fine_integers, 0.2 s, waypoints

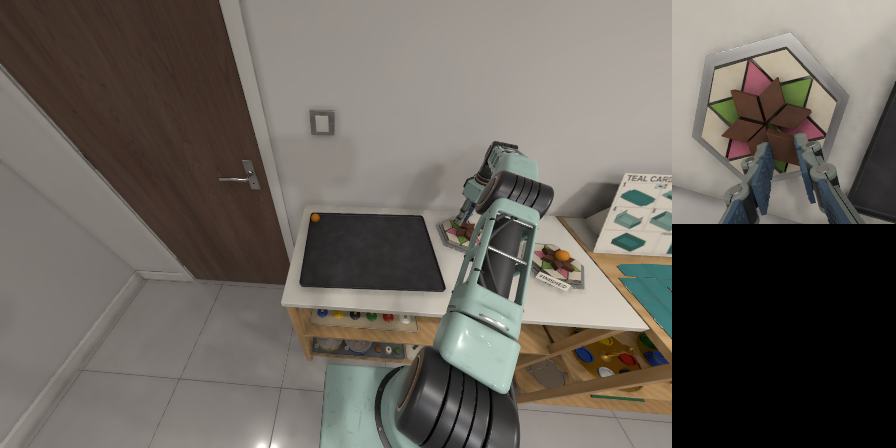R 649 -322 83, 0 -1 -100, -55 84 -1, 25. Base. Camera -1 140 714, 68 4 -73, 6 -100 0
64855,-32165,8272,-8992,30089,-125,2490,0,0,0

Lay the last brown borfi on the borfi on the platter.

64843,-32103,7197,-8995,30091,-119,2300,1,-5,0
